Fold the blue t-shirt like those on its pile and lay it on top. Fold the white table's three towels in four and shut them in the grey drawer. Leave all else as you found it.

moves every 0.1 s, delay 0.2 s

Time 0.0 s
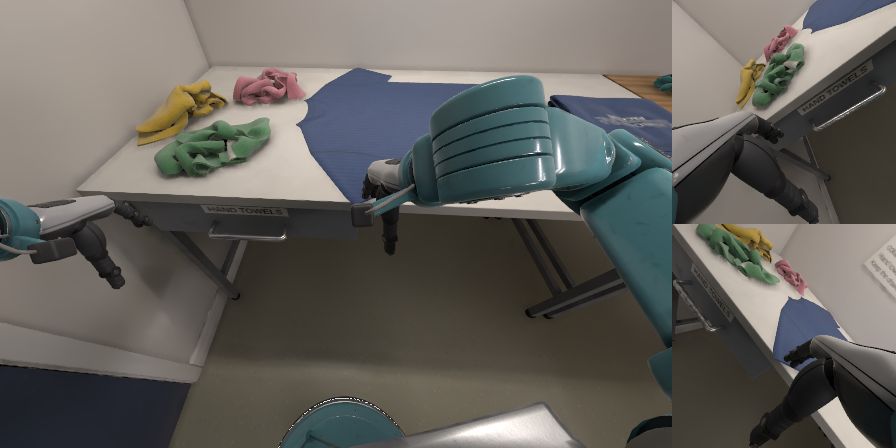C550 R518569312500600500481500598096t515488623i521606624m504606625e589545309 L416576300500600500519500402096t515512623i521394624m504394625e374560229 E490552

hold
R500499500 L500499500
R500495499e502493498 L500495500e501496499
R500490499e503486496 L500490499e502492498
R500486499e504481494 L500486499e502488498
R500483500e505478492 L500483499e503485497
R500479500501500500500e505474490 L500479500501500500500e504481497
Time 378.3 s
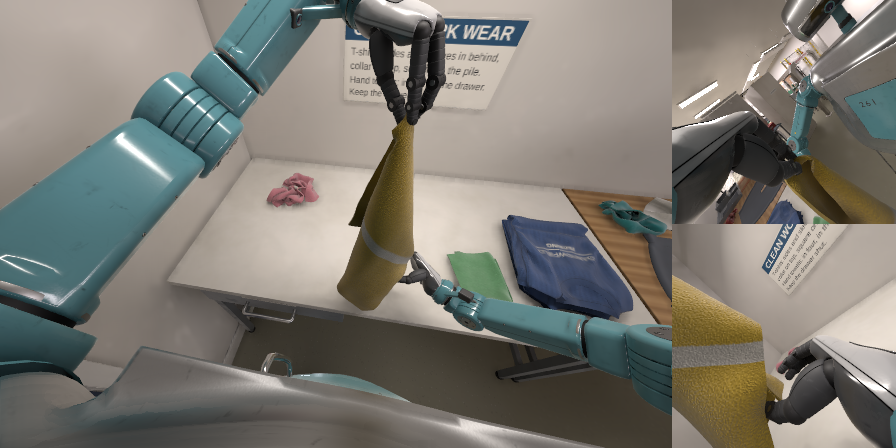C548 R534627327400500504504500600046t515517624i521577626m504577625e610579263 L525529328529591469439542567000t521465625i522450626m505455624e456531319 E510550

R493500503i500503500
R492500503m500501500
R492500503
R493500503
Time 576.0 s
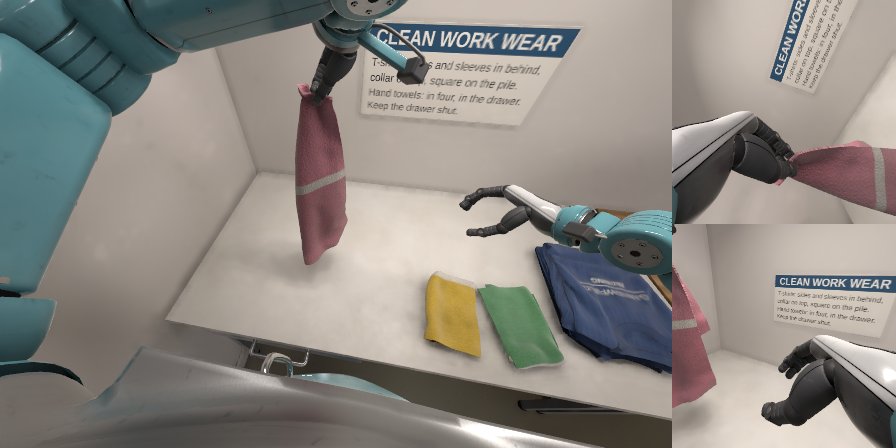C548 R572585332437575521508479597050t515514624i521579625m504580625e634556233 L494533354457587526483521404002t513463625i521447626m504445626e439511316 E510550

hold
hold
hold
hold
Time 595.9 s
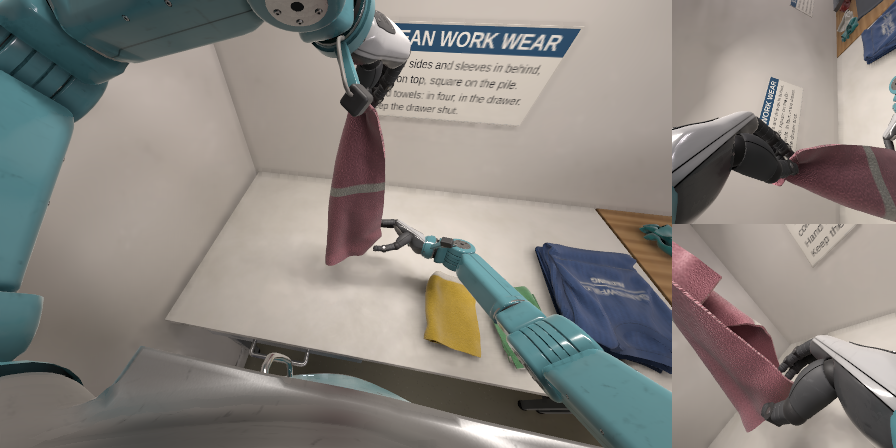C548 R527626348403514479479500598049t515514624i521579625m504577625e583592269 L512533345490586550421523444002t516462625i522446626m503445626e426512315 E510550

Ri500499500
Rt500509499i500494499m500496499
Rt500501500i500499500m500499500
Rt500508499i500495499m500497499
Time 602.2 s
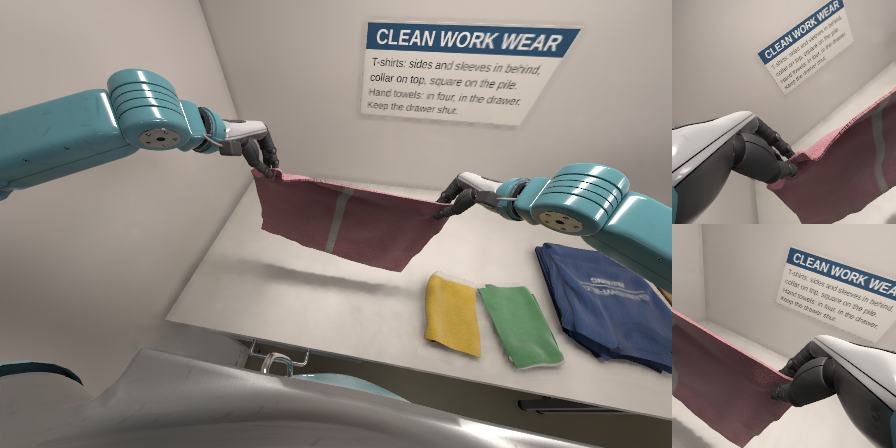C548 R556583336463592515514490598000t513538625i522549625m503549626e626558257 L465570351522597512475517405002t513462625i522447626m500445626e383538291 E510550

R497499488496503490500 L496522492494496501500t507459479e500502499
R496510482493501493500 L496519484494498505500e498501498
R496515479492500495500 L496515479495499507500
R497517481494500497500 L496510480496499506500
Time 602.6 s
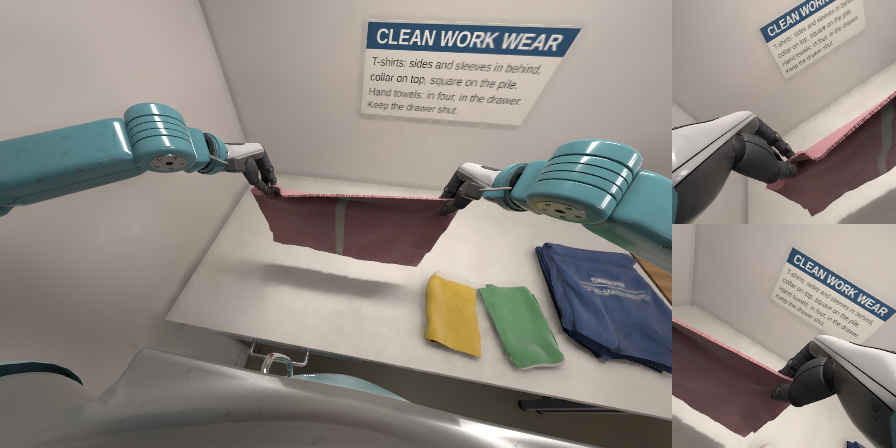C548 R555579332479597514517490598000t513538625i522549625m503549626e623554265 L462581348524597505483509402002t513462625i522447626m500445626e381541288 E510550

R498513488496500498500 L497506487497499504500
R500507494
hold
hold
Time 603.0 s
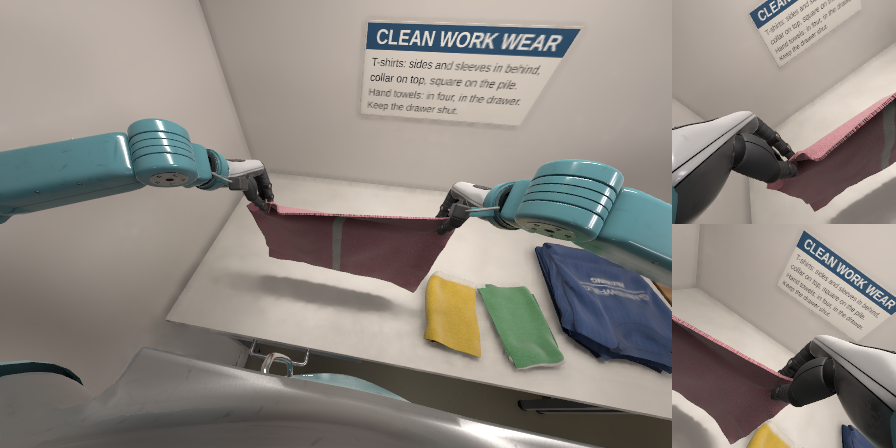C548 R554585325483598507518496598000t513538625i522549625m503549626e622555265 L461585341518598500483503401002t513463625i522447626m501445626e381541288 E510550

R501501500 L499499500
hold
hold
B497500500
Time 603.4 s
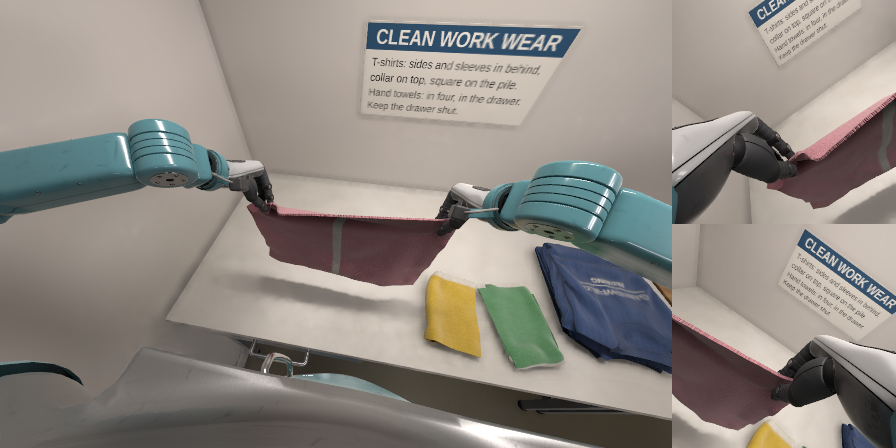C548 R554585325484598507518496598000t513538625i522549625m503549626e622555265 L461585341518598500483503401002t513463625i522447626m501445626e381541288 E510550

B487500499
B472500499
B458500498
B450500498
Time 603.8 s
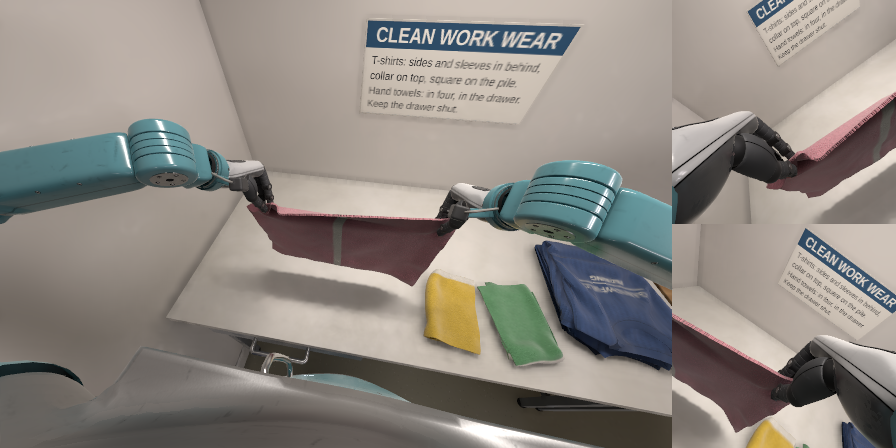C548 R554585325484598506518497598000t513538625i522549625m503549626e622555264 L461585341518598499483502401002t513463625i522447626m501445626e381541286 E510550

B450501497
B458501498
B472501499
B488500499
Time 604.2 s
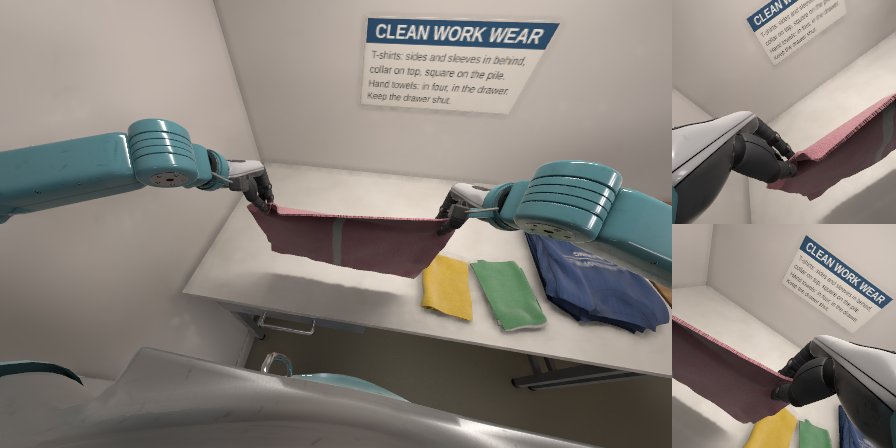C548 R554585325484598507518496598000t513538625i522549625m503549626e622555269 L461585341518598500483503401002t513463625i522447626m501445626e381541291 E510550

hold
hold
hold
hold
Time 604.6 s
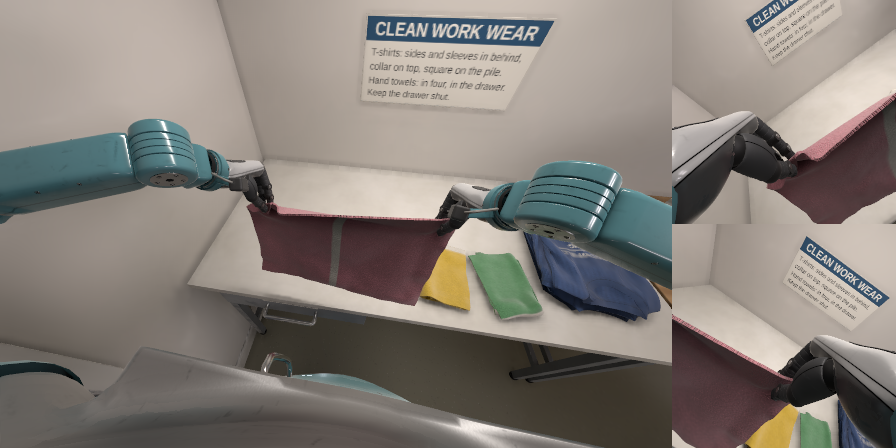C548 R554585325484598507518496598000t513538625i522549625m503549626e622555265 L461585341518598500483503401002t513463625i522447626m501445626e381541287 E510550

hold
hold
hold
R500500500500500500500 L500500500500500500500
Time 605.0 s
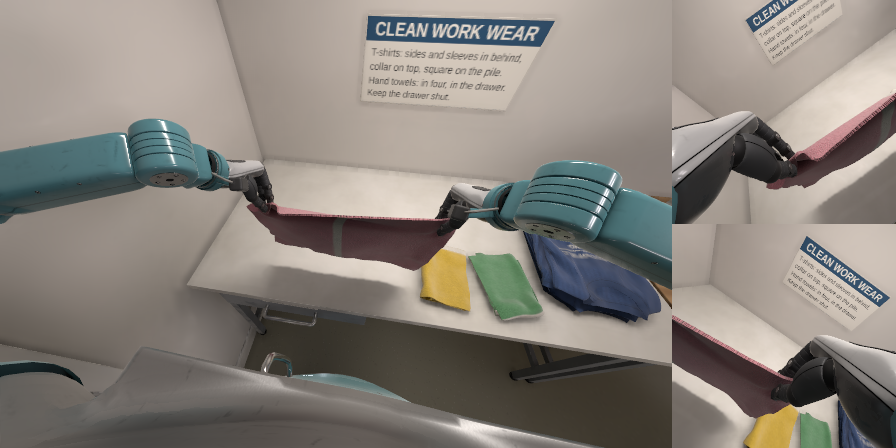C548 R554585325484598507518496598000t513538625i522549625m503549626e622555266 L461585341518598500483503401002t513463625i522447626m501445626e381541288 E510550

hold
hold
hold
hold
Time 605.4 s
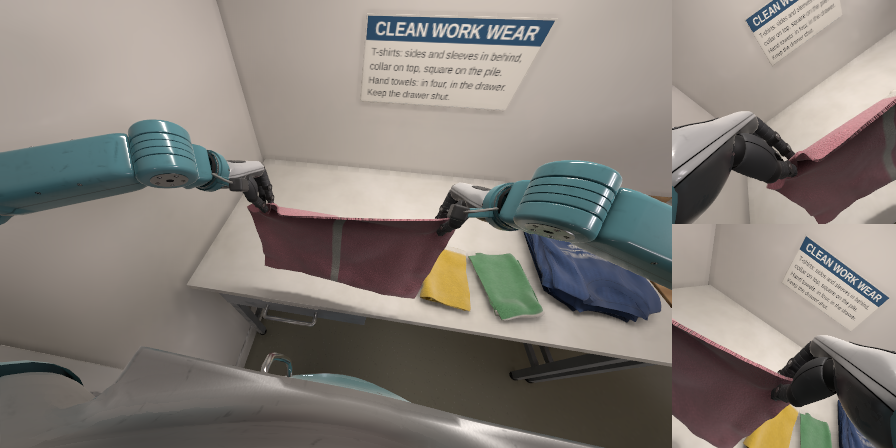C548 R554585325484598507518496598000t513538625i522549625m503549626e622555266 L462585341518598500483503401002t513463625i522447626m501445626e381541288 E510550

hold
hold
hold
hold
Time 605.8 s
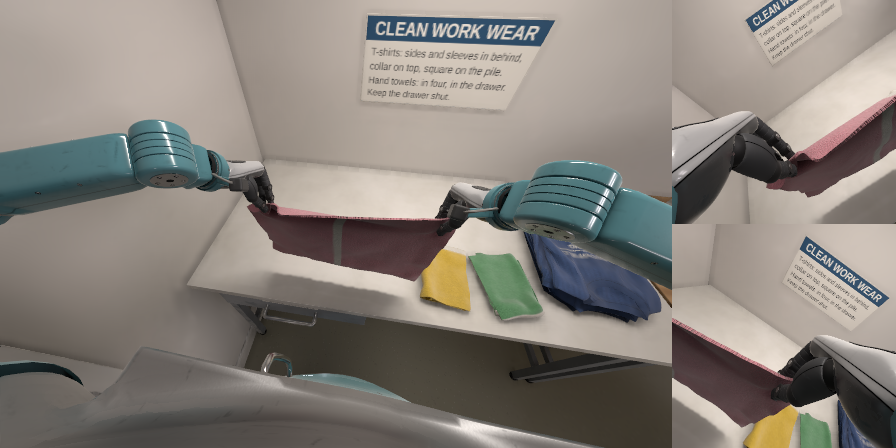C548 R554585325484598507518496598000t513538625i522549625m503549626e622555266 L462585341518598500483503401002t513463625i522447626m501445626e381541288 E510550

hold
hold
hold
hold
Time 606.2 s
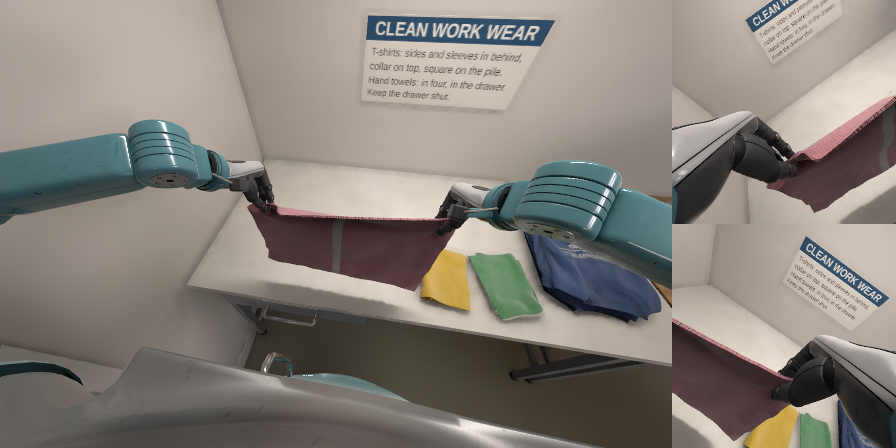C548 R554585325484598507518496598000t513538625i522549625m503549626e622555266 L461585341518598500483503401002t513463625i522447626m501445626e381541288 E510550

hold
hold
hold
hold
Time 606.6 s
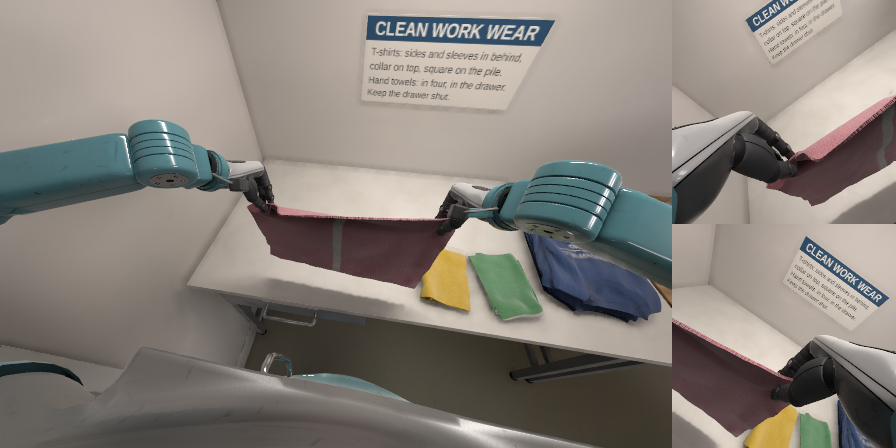C548 R554585325484598507518496598000t513538625i522549625m503549626e622555266 L461585341518598500483503401002t513463625i522447626m501445626e381541288 E510550

hold
hold
hold
hold
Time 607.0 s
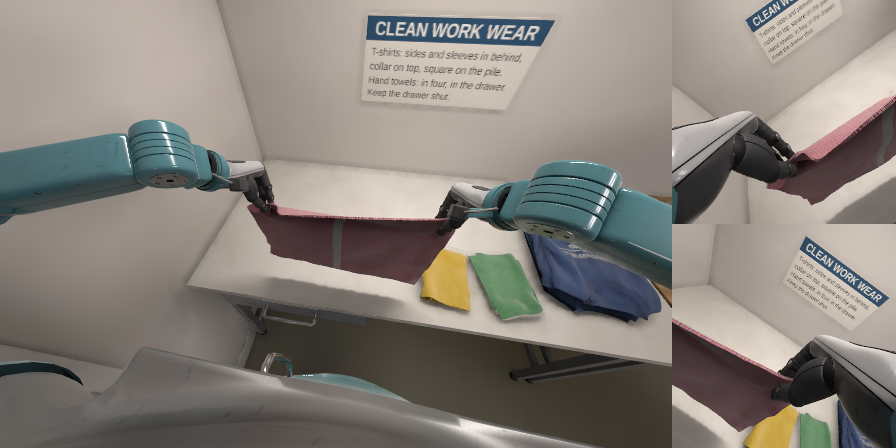C548 R554585325484598507518496598000t513538625i522549625m503549626e622555266 L461585341518598500483503401002t513463625i522447626m501445626e381541288 E510550

hold
hold
hold
hold
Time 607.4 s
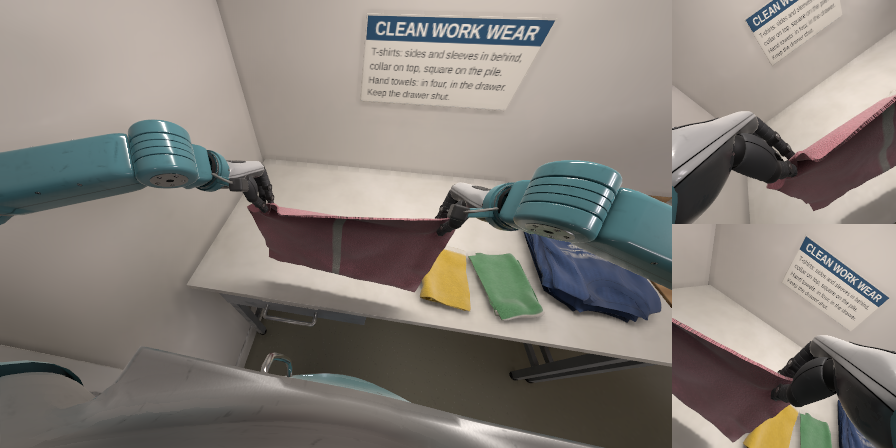C548 R554585325484598507518496598000t513538625i522549625m503549626e622555266 L461585341518598500483503401002t513463625i522447626m501445626e381541288 E510550

hold
hold
hold
hold
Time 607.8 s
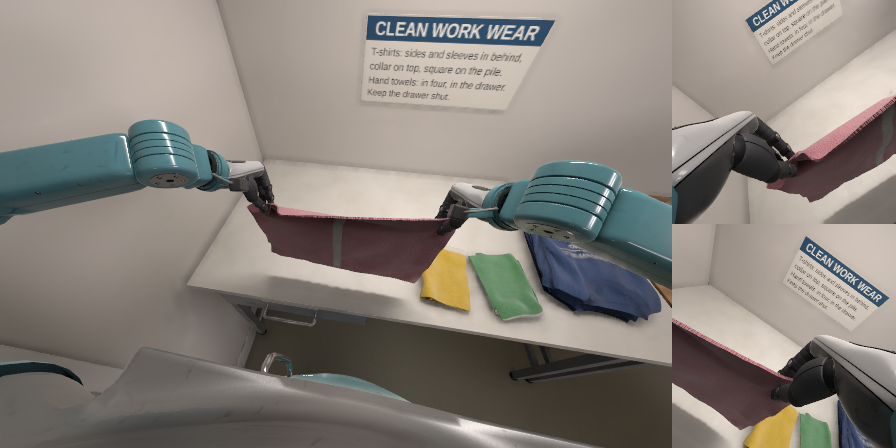C548 R554585325484598507518496598000t513538625i522549625m503549626e622555266 L461585341518598500483503401002t513463625i522447626m501445626e381541288 E510550

hold
hold
hold
hold
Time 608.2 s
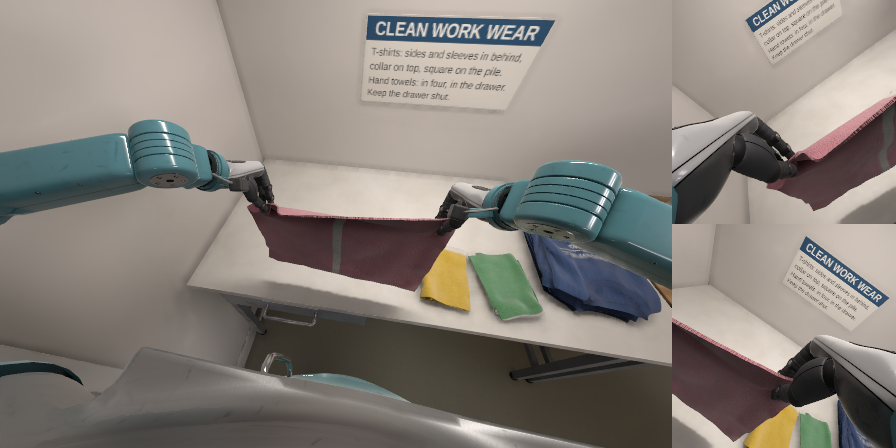C548 R554585325484598507518496598000t513538625i522549625m503549626e622555266 L461585341518598500483503401002t513463625i522447626m501445626e381541288 E510550

hold
hold
hold
hold
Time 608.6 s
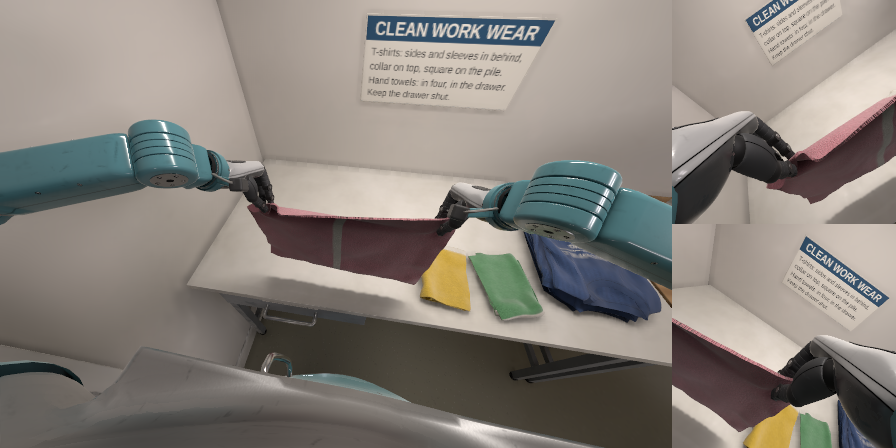C548 R554585325484598507518496598000t513538625i522549625m503549626e622555266 L461585341518598500483503401002t513463625i522447626m501445626e381541288 E510550

hold
hold
hold
hold
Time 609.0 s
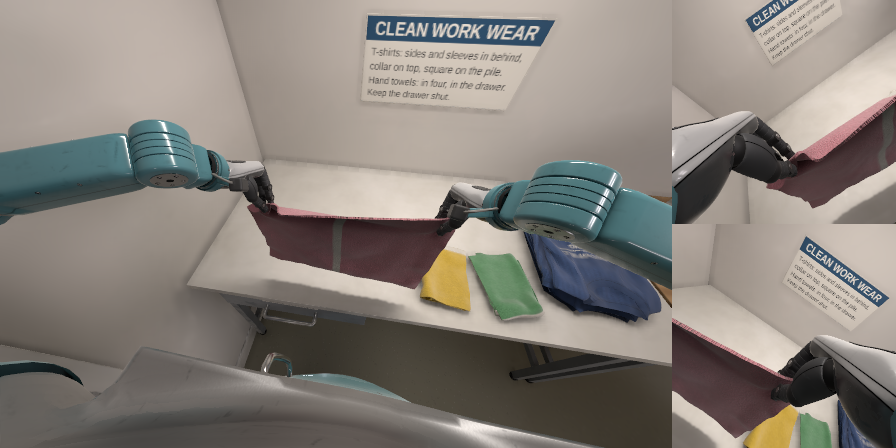C548 R554585325484598507518496598000t513538625i522549625m503549626e622555266 L461585341518598500483503401002t513463625i522447626m501445626e381541288 E510550

hold
Le502512500
Le502519499
Le503521499
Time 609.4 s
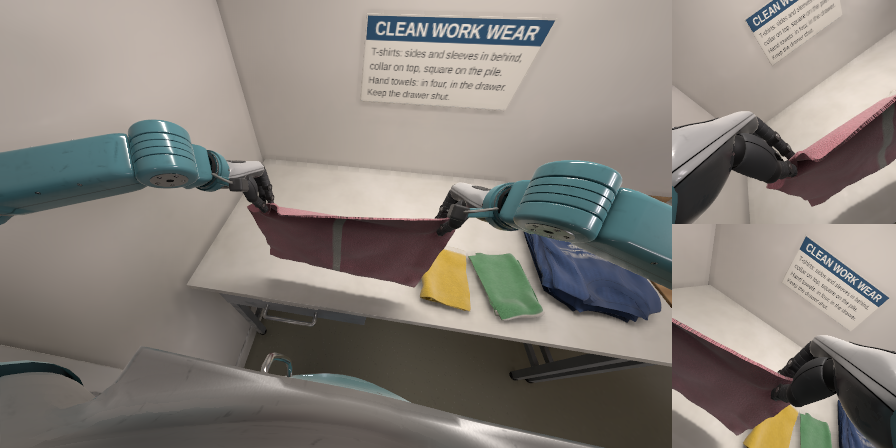C548 R554585325484598507518496598000t513538625i522549625m503549626e622555266 L461585341518598500483503401002t513463625i522447626m501445626e381541288 E510550

Le503519499
Le505522499
Le506524499
Le508526499
